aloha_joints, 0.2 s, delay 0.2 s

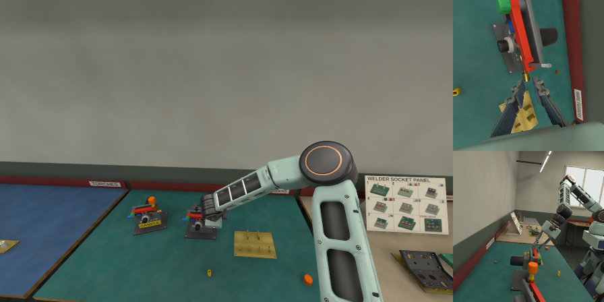R joints 6 50 59 117 82 -51 14, 502 296 143, 50 7 -86, 86 12 50, 22. Torso joints 401. Base. Camera 10 153 769, 88 18 -44, 20 -98 0
[0.112, 0.865, 1.029, 2.034, 1.436, -0.886, 0.250, 0.16, 0.401, 0.000, 0.000, 0.000]

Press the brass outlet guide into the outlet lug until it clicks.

[0.130, 0.859, 1.024, 2.047, 1.427, -0.872, 0.251, 0.00, 0.401, 0.000, 0.000, 0.000]
